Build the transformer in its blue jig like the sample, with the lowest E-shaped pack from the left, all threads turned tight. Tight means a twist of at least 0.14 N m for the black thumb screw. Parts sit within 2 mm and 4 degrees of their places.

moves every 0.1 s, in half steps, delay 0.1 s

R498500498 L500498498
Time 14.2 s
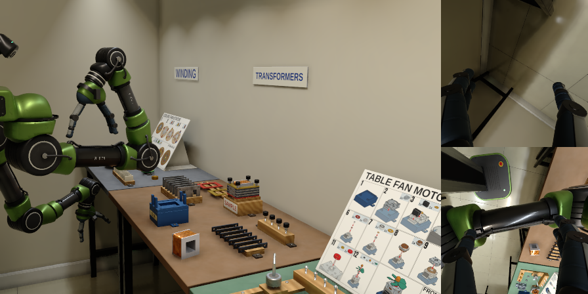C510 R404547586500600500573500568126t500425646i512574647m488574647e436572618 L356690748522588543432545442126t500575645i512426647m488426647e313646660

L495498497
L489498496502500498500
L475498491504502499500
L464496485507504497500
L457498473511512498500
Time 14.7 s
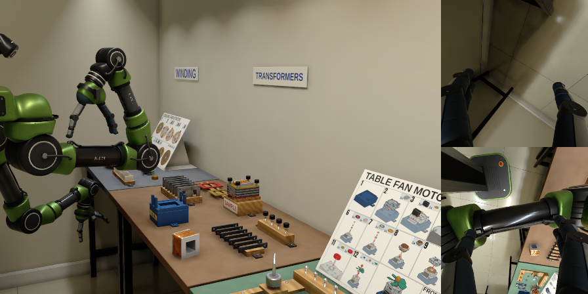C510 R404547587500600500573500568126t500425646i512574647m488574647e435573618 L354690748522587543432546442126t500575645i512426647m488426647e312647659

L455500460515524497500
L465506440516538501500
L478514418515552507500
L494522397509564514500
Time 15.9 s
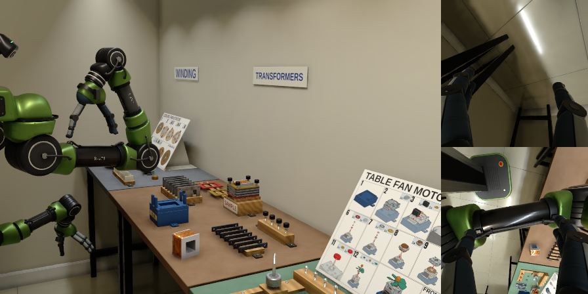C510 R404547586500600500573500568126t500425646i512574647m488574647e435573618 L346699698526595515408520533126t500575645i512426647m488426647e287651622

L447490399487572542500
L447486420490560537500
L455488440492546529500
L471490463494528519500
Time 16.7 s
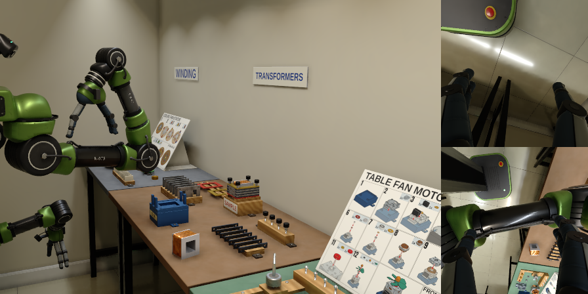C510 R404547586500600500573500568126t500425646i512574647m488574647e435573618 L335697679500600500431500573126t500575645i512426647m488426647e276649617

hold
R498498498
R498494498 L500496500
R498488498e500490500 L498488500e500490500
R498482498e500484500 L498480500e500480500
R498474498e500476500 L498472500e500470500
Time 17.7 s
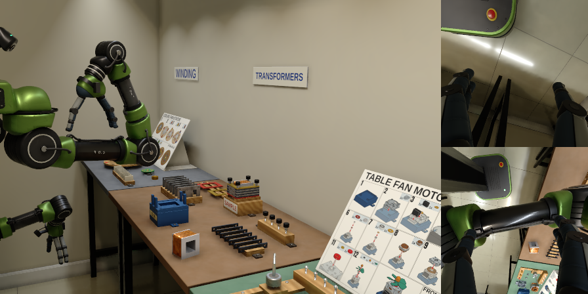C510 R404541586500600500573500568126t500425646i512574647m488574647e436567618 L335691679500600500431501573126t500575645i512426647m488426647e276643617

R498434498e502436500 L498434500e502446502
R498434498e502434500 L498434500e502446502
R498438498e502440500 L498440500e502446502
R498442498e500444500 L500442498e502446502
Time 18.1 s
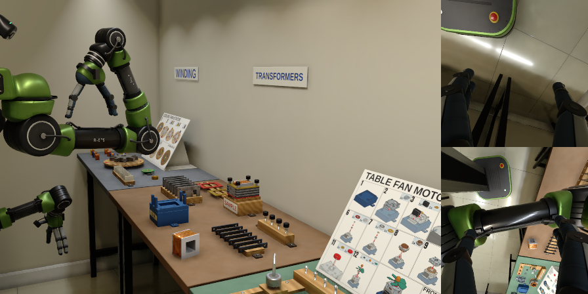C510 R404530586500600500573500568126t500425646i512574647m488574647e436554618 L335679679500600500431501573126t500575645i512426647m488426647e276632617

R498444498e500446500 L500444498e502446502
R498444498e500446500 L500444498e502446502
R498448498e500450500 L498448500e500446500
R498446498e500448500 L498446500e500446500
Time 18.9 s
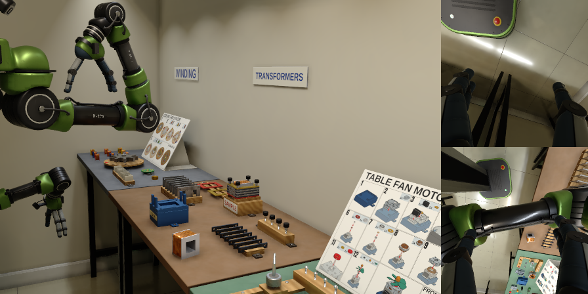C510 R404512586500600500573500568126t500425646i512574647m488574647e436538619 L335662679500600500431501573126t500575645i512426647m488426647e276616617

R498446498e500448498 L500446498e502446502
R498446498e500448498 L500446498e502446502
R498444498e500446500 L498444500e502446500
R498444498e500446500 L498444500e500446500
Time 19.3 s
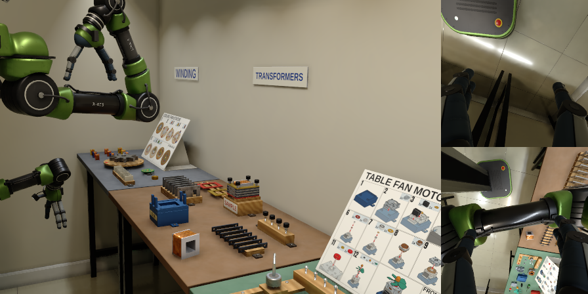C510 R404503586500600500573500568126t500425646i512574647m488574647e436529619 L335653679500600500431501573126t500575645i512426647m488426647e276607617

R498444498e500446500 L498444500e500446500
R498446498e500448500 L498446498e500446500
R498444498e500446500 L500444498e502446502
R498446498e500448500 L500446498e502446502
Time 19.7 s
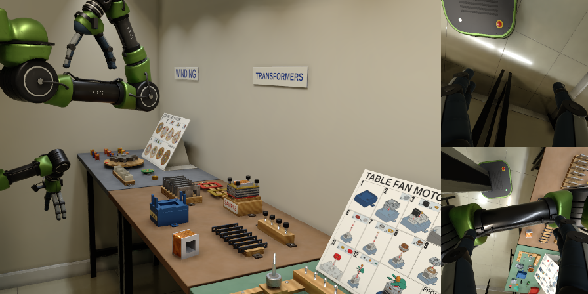C510 R404494586500600500573500568126t500425646i512574647m488574647e436520618 L335644679500600500431501573126t500575645i512426647m488426647e276598617

R498446498e500448500 L500446500e502446502
R498446498e500448500 L498444500e502446500
R498446498e500448500 L498446500e500446500
R498444498e500446500 L498444498e500446500
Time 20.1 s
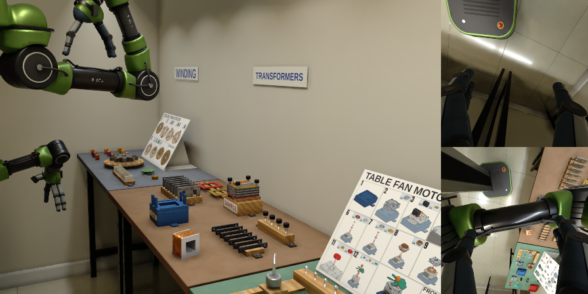C510 R404485586500600500573500568126t500425646i512574647m488574647e436511618 L335635679500600500431501573126t500575645i512426647m488426647e276589617

R498444498e500446500 L498444498e500446502
R496446497e500448500 L498446498e502446502
R496446497e500448500 L498446500e502446502
R498448500e500450500 L498448500e502446500
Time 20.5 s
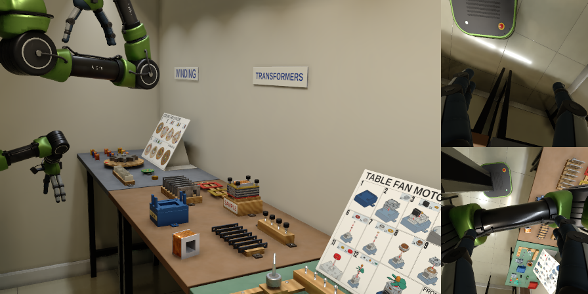C510 R404475586500600500573500568126t500425646i512574647m488574647e436499618 L335624679500600500431500573126t500575645i512426647m488426647e276577617

R498444500e500446500 L500444500e502446502
R498444498e500446500 L500444498e502446502
R498442498e500444500 L500442498e502446502
R498446498e500448500 L498444498e500446500
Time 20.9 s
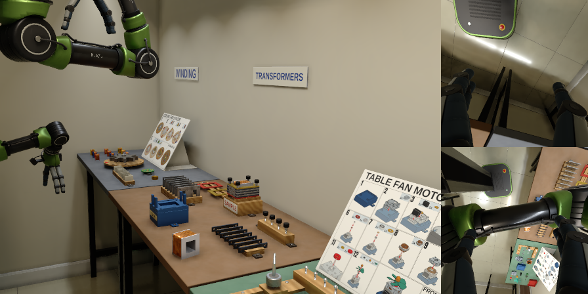C510 R404467587500600500573500568126t500425646i512574647m488574647e436493618 L335617679500600500431501573126t500575645i512426647m488426647e276571617

R498446498e500448500 L498446500e500446500
R498446498e500448500 L498446500e500446500
R496444497e500446500 L498446500e502446500
R496448497e500450500 L498448498e502446502
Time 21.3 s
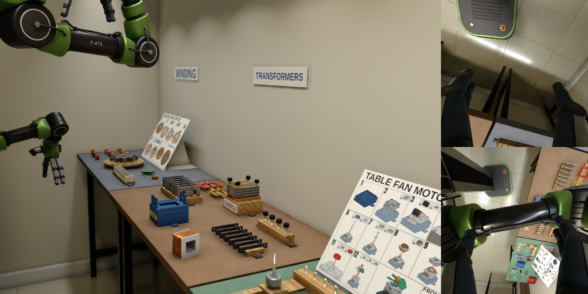C510 R404458586500600500573500568126t500425646i512574647m488574647e436484618 L335607679500600500431501573126t500575645i512426647m488426647e276561617

R496452497e498456500 L498452498e500446500
R498460498e498464498 L498460498e500448500
R498468498e498472498 L498468498e500460500
R498478498 L498476498e502474502
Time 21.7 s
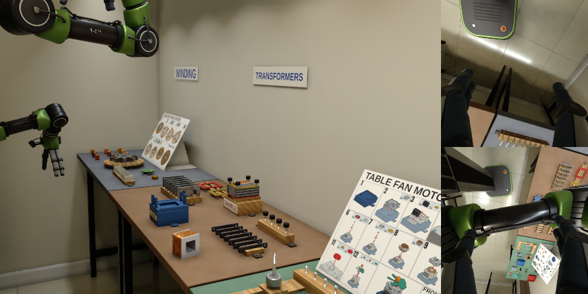C510 R404450586500600500573500568126t500425646i512574647m488574647e436475618 L335599679500600500431501573126t500575645i512426647m488426647e276552617

R498486498 Le502486502
L500492500
hold
hold
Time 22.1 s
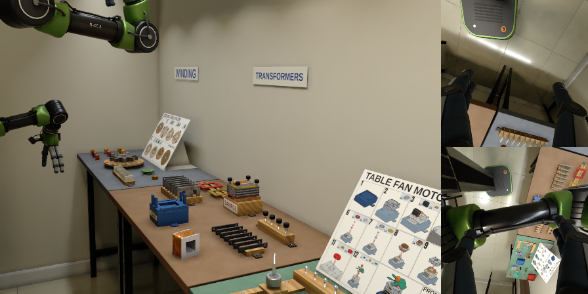C510 R404447586500600500573500568126t500425646i512574647m488574647e436473618 L335597679500600500431501573126t500575645i512426647m488426647e276549617

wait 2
R496498499
R494498501502498502500
R489496502503496507500
R485494505502492511500
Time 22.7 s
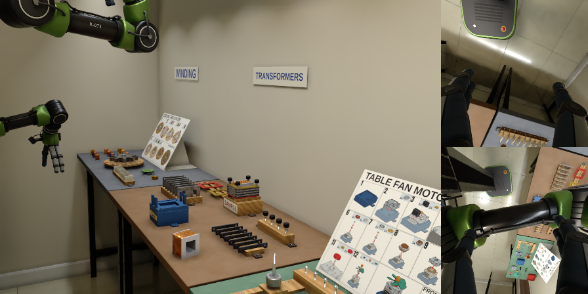C510 R404447587500600500573500569126t500425646i512574647m488574647e435473618 L335597679500600500431501573126t500575645i512426647m488426647e276549617

R480490508503490517500
R473488511502486523500
R463486511502486531500
R455486509496488538500
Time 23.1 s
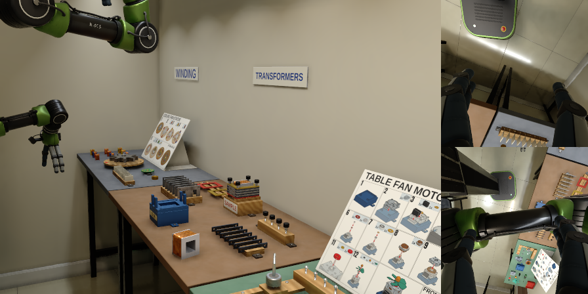C510 R401446588491600501569505572126t500425646i512574647m488574647e435473619 L335597679500600500431501573126t500575645i512426647m488426647e276549617

R451492500485496542500
R455496491475504542500
R456500485467510540500
R459498481461514541500 L498498498
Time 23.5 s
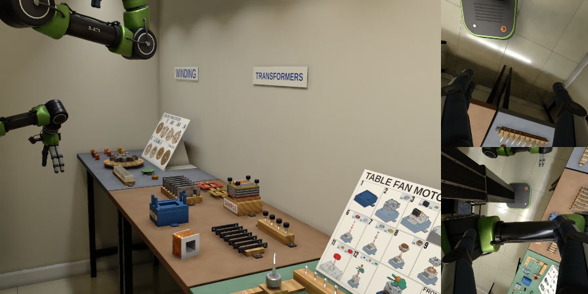C510 R393445589469595494563525574126t500425646i512574647m488574647e433480618 L335597679500600500431501573126t500575645i512426647m488426647e276549617

R459494481457514542500
R458488483452516543500
R460482488450516547500
R462474494447516550500
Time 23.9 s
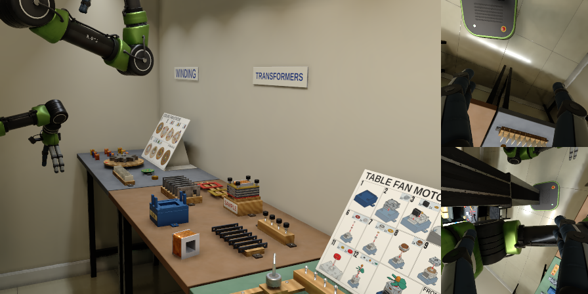C510 R386443586447581476559555559126t500425646i512574647m488574647e431493615 L335597679500600500431501573126t500575645i512426647m488426647e276549617

R469468500446514554500
R476462507443514558500
R482456517441516561500
R493454525438516563500
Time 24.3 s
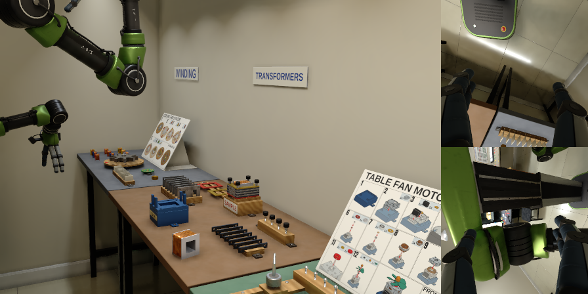C510 R380438585424552461541585532126t500425646i512574647m488574647e425510608 L335597679500600500431501573126t500575645i512426647m488426647e276549617

R505452536437516567500
R519454545439514569500
R532460555438514573500
R548468563438516575500
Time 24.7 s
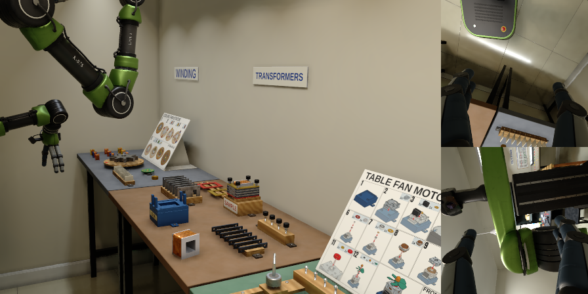C510 R380429591409505458507600496126t500425646i512574647m488574647e416527597 L335597679500600500431501573126t500575645i512426647m488426647e276549617

R563480570439516577500
R577494573441518580500
R591512574443518582500
R602532572442520584500
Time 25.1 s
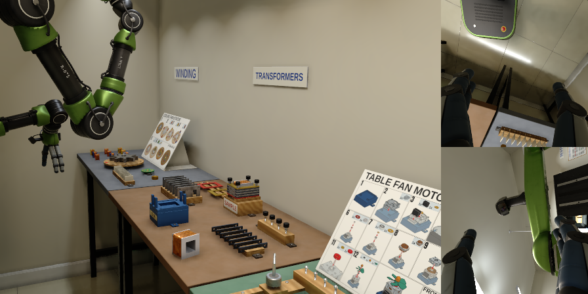C510 R390423603416452474463586464126t500425646i512574647m488574647e402541582 L335597679500600500431501573126t500575645i512426647m488426647e276549617

R613554566444522585500
R619576559448524585500
R621598545450528586500
R620618532452530586500
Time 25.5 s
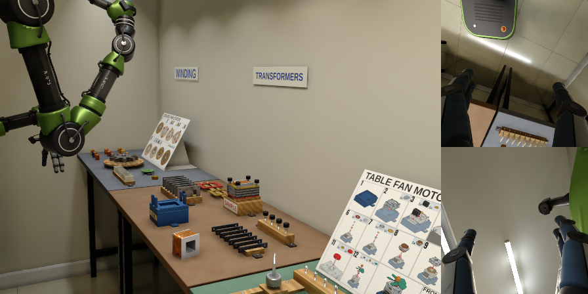C510 R409430615448415504425543450126t500425646i512574647m488574647e385550564 L335597679500600500431501573126t500575645i512426647m488426647e276549617

R615638515451540582500
R611666508440566565500
R608696501412600539500
R606722481385622513500
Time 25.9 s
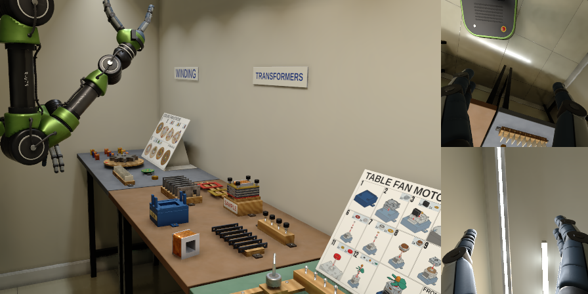C510 R430452621496408538407490465126t500425646i512574647m488574647e366552544 L335597679500600500431501573126t500575645i512426647m488426647e276549617

R601736445364630499500
R591740402352626494500
R571728372348614496500
R543704376355592499500
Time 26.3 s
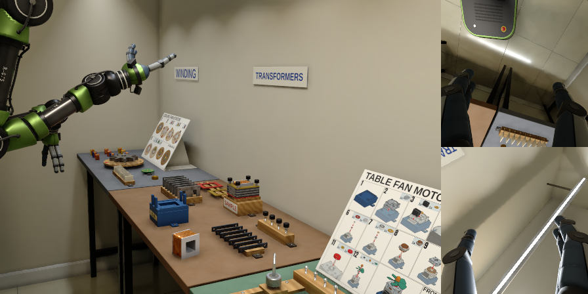C510 R450496613550461577415495553126t500425646i512574647m488574647e342544526 L335597679500600500431501573126t500575645i512426647m488426647e276549617

R520678402371568504500
R509658426389550512500
R511646437415542526500
R511636445445538540500
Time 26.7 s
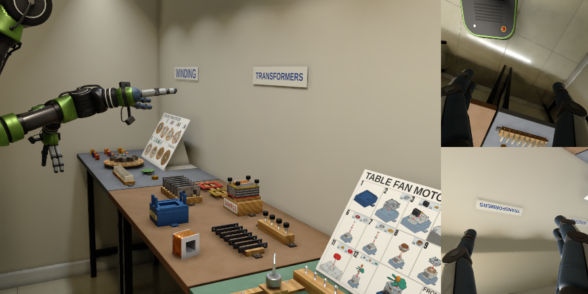C510 R455527596579515559441541569126t500425646i512574647m488574647e336539519 L334596679500600500431501573126t500575645i512426647m488426647e276549617

R505630454469538553500
R493626464482534560500
R477624475485530562500
R461622482485524564500
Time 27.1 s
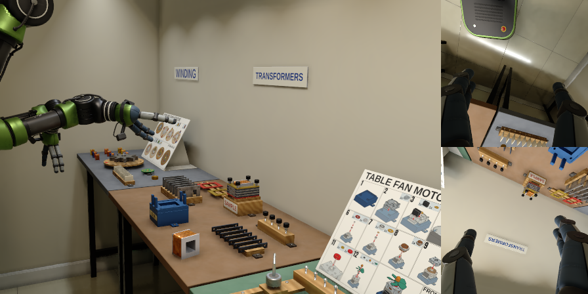C510 R456550587580548536444538573126t500425646i512574647m488574647e342542520 L335596679500600500431501573126t500575645i512426647m488426647e276549617

R449614488485518564500
R438604494483512562500
R431592498484508560500
R426582501484504558500
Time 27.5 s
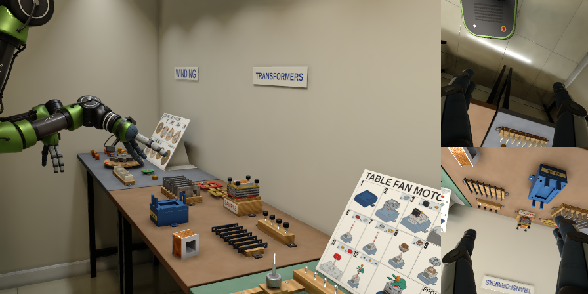C510 R449568585564573525441526577126t500425646i512574647m488574647e346544521 L335597679500600500431501573126t500575645i512426647m488426647e276549617

R426570501485502554500
R428558502486498550500
R432546503487498546500
R436536501490496541500
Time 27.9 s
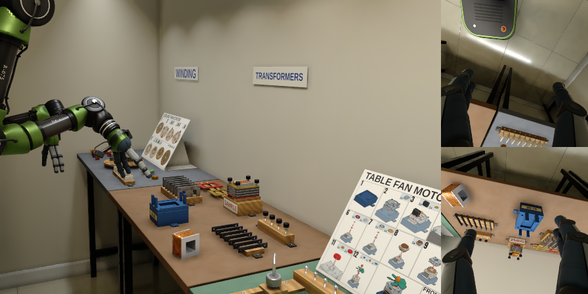C510 R436581585538591516436513576126t500425646i512574647m488574647e350545523 L335597679500600500431501573126t500575645i512426647m488426647e276549617

R444528503491496535500
R453522503492496529500
R463514503493496523500
R473510501495498515500
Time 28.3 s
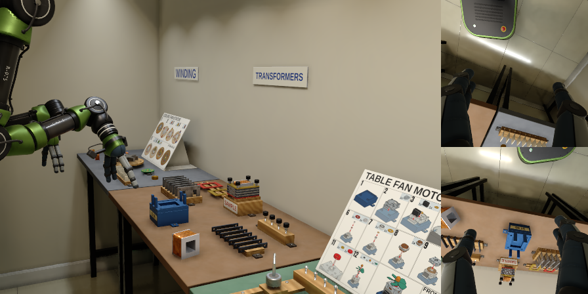C510 R426587586518598511433504574126t500425646i512574647m488574647e352546525 L335597679500600500431501573126t500575645i512426647m488426647e276549617

R482506498498498510500
hold
hold
hold
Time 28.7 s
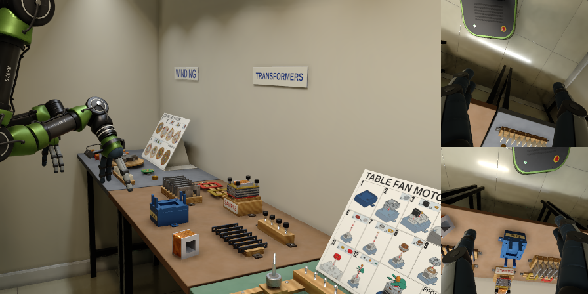C510 R422588586511599510432500573126t500425646i512574647m488574647e353547525 L335597679500600500431501573126t500575645i512426647m488426647e276549617

hold
E503502
E521517
E551541
E583566
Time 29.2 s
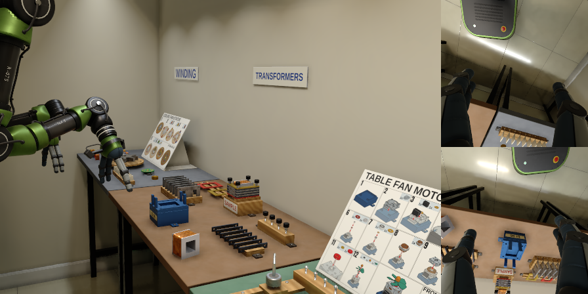C510 R422588586510599510432500573126t500425646i512574647m488574647e353547525 L335597679500600500431501573126t500575645i512426647m488426647e276549617

E602581
E600579
E577561
hold
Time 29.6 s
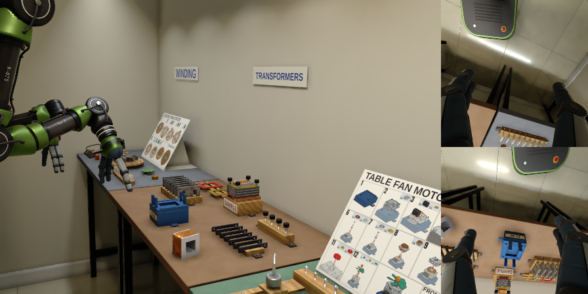C510 R422588586510599510432500573126t500425646i512574647m488574647e353547525 L335597679500600500431501573126t500575645i512426647m488426647e276549617

hold
hold
hold
hold
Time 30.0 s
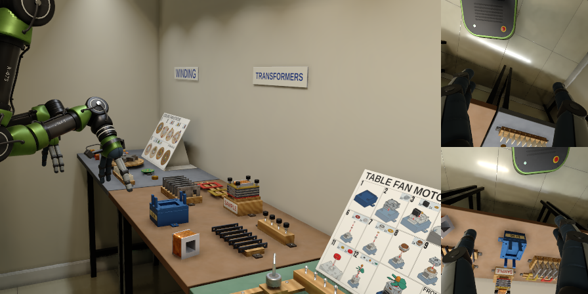C510 R422588586510599510432500573126t500425646i512574647m488574647e353547525 L335597679500600500431501573126t500575645i512426647m488426647e276549617

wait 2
R500496500 L500496500
R500484500e501486501 L500484500e500484500
R500466500e501468501 L500466500e500466500
R499446499e501452501 L499446499e500452500
R499436499e501448501 L499436499e500446500
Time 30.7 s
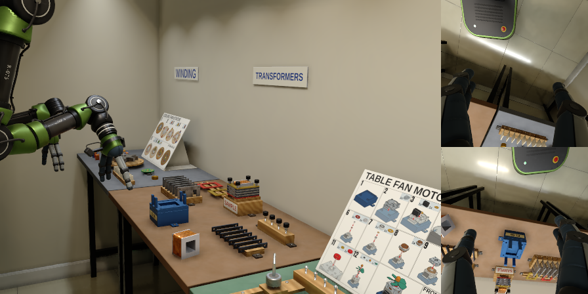C510 R422586586510599510432500573126t500425646i512574647m488574647e353545525 L335594679500600500431501573126t500575645i512426647m488426647e276547617

R499436499e501448501 L499436499e500446500
R499442499e501448501 L499442499e500446500
R500450500e500448500 L499450499e500446500
R500462500e500448500 L500464500e499448499
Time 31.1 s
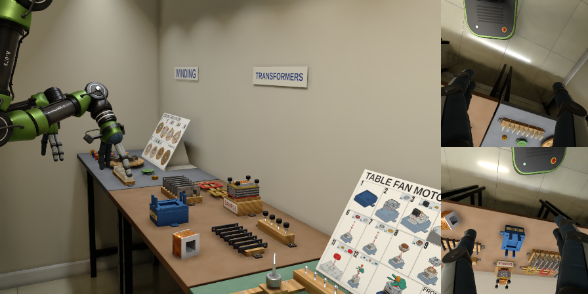C510 R422575586510599510432500573126t500425646i512574647m488574647e353536526 L335584679500600500431501573126t500575645i512426647m488426647e276538617

L500480500
hold
hold
hold
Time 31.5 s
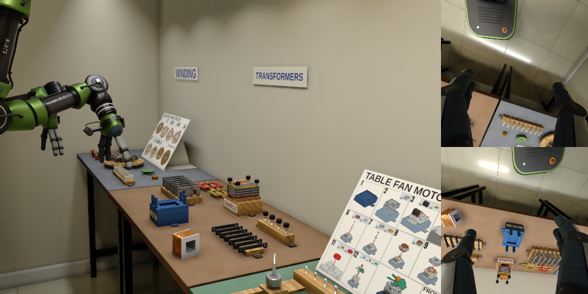C510 R422571586510599510432500573126t500425646i512574647m488574647e353530525 L335580679500600500431501573126t500575645i512426647m488426647e276532617

L499498499 B501499499
B507496496
B517491490
B527485484
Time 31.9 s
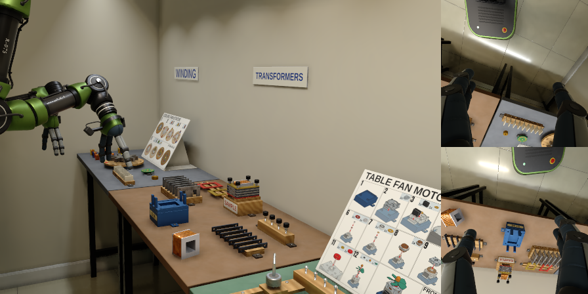C510 R423570585511599510432500573126t500425646i512574647m488574647e354530525 L337579679501600500432501573126t500575645i512426647m488426647e278532617

B535479478
B543475474
B550471470
B554468467
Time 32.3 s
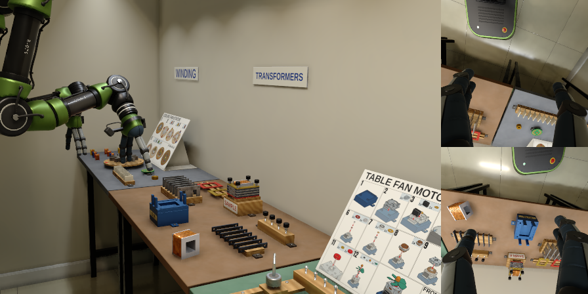C510 R446571582511599509438500579126t500425646i512574647m488574647e372530528 L367579682500600500438501579126t500575645i512426647m488426647e304532626

B556466465
B556466464
B556467465
B554468466
